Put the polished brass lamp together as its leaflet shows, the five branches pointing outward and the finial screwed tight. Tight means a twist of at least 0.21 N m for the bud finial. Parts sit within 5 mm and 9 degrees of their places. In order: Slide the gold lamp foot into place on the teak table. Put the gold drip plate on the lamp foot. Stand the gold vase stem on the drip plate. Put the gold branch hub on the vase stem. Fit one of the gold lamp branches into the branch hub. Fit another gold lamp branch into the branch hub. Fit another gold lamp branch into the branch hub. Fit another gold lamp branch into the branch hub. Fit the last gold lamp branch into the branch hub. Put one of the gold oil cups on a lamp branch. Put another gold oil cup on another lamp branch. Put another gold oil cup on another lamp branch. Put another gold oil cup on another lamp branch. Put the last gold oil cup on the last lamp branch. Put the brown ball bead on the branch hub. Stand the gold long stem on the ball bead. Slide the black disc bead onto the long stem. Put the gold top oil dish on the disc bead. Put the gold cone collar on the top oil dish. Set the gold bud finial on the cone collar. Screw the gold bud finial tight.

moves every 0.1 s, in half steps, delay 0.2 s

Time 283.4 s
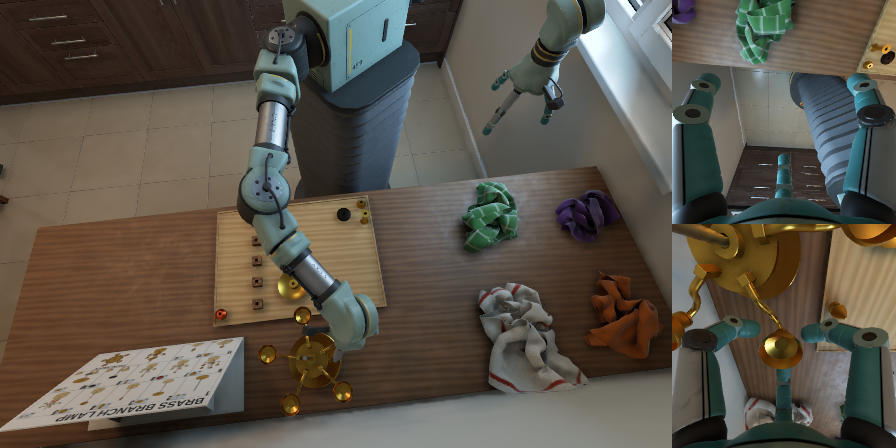C566 R505716266497600495544506590057t500461643i531517638m469517638e464638323 L602656388500600500425500434142t500582647i571459647m429459647e631608452

Rt500499499
Ri500501500
Rt500501499
R500488506
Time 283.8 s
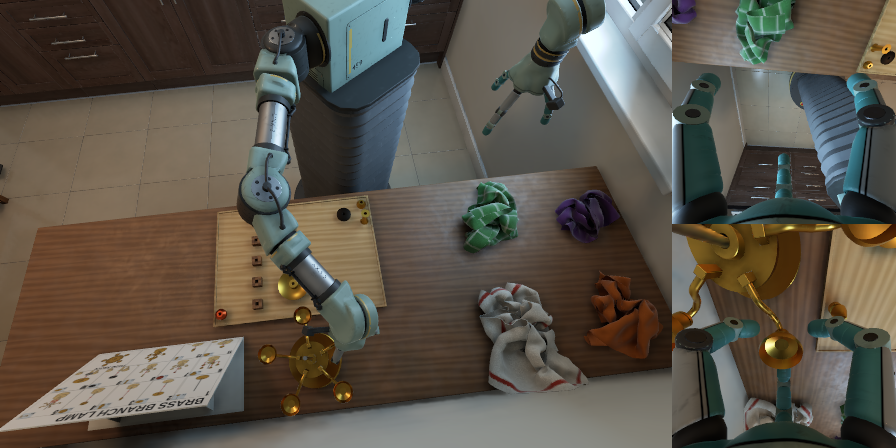C566 R505716266497600495544506590061t500461641i533519640m467519640e464638323 L602656388500600500425500434142t500582647i571459647m429459647e631608452

R500476506t500501500
R499462504t500499500
R499450504
R496438513499502499500
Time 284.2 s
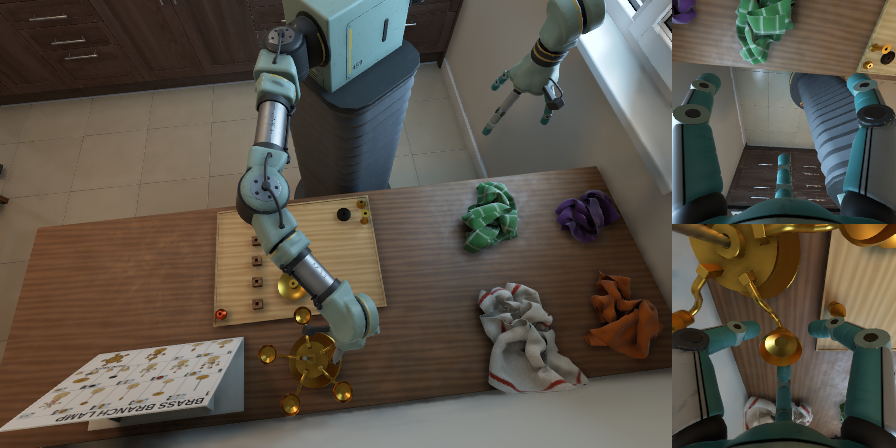C566 R505713266497600495543506590060t500462640i533519640m467519640e464637323 L602656388500600500425500434142t500582647i571459647m429459647e631608452

R493428526497506497500
R473430551495516490500
R447440571494524486500
R413460575493530481500
